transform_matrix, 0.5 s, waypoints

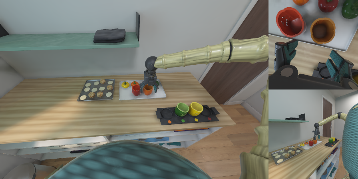R 634 -1 931, 0 0 -100, 20 -98 1, 97. Base. Head 11 45. Camera 130 15 1438, 69 13 -71, 19 -98 0
matrix: 0.980 0.201 0.005 0.634 0.201 -0.980 -0.005 -0.001 0.004 0.006 -1.000 0.931; gripper: 0.097
base: 0.000 0.000 0.000
head: 0.188 0.793

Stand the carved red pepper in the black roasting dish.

matrix: 0.933 -0.359 0.008 0.655 -0.359 -0.933 -0.001 0.055 0.008 -0.002 -1.000 0.915
